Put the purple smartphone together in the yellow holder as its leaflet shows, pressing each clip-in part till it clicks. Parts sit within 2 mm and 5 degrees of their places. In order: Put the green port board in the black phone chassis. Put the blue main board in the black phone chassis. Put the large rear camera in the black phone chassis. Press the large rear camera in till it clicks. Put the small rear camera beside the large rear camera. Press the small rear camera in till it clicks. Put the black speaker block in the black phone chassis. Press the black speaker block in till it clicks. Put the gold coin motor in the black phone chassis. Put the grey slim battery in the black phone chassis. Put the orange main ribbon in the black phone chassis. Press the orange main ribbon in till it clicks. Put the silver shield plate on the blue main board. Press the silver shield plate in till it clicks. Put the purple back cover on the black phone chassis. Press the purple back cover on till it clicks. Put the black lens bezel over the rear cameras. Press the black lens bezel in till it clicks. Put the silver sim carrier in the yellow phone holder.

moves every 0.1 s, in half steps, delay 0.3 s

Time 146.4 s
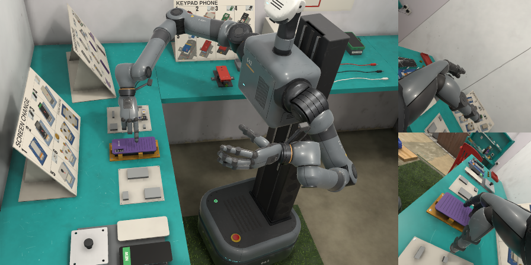C543 R459775547501600500512500401071t517489622i529605624m506548591r487540566e496709646 L541697457414490550550500586096t517513622i529394624m506393625r482393621e648764491

hold
Rm500500497
hold
hold
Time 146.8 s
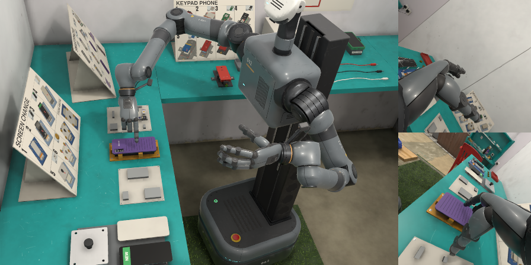C543 R459775547501600500512500401071t517487622i529606624m506544577r487540566e496709646 L541697457414490550550500586096t517513622i529394624m506393625r482393621e648764491

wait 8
R501500503499504502500t500506502i499493501
R501498507496510503500t500511502i499488501
R501498516496518504500t500515502i499485500
R504500520492524507500i499487495
R505500525491530509500t500507500i499487488
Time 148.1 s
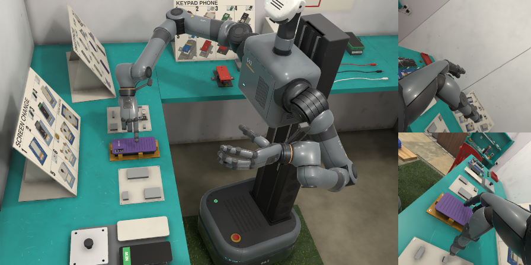C543 R459774547501600500511500401069t517488622i529604624m506544575r487540566e497708646 L541697457414490550550500586096t517513622i529394623m506393625r482393621e648764491

R506500528490532511500i499488485
R504498527488532510500t500500496i500490489
R505498525488534510500t500505492i500497495
R505500525488534510500t500511484i500497499
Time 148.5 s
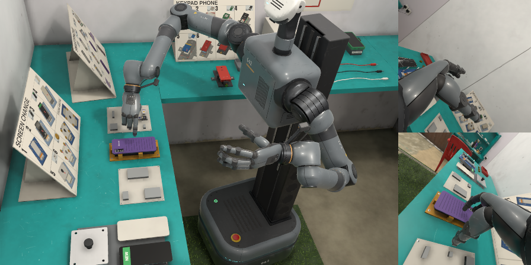C543 R460774551495600496493495400044t517504626i527584620m506544575r487540566e501706654 L541697457414490550550500586096t517513622i529394624m506393625r482393621e648764491

R507500526488532510500t500511486i500499500
R507500526489532508500t500508493e533510532
R505500525491534509500t500499503i500497499m500500499r500500499e531512527 Le501498494
R503500524491534509500t500499500i500499500m500499500r500500501
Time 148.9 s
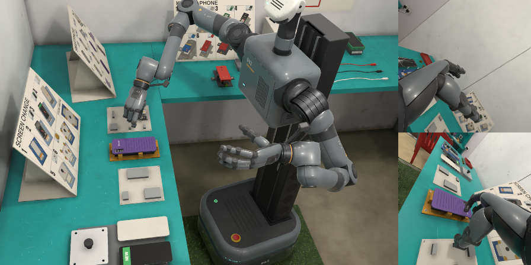C543 R460773556486598490469486406034t517509617i527576609m506544575r487540566e509705663 L541697457414490550550500586096t517513622i529394623m506393625r482393621e648764491

R503500526493536505500m500499500
R503502526493536501500t500503497i500498499m500500499r500500499
R503502526494536499500t500506498i499495498m500500497r500500497
R503504526498536495500
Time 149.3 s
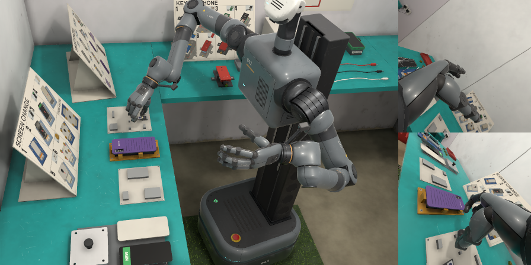C543 R461772562476596488448477418027t517514612i526573609m506544574r487540566e516708669 L541697457414490550550500586096t517513622i529394624m506393625r482393621e648764490

R501506525500536491500t500501499i500503501m500500501r500500501
R502506523499534488500t500499499
R502506523500534487500
R501506525501534485500
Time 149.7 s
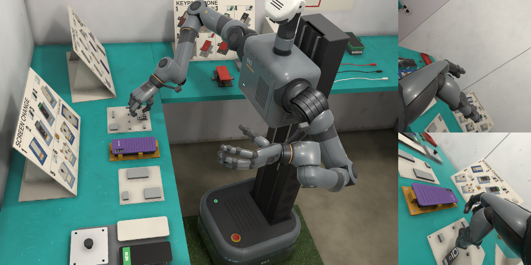C543 R462772568475596491428475436021t517519608i526570607m506543572r487540564e520711672 L541697457414490550550500586096t517513622i529394623m506393625r482393621e648764490

R502506523501534485500
R502506523501534485500
R501506525500532487500
R501506525500532487500
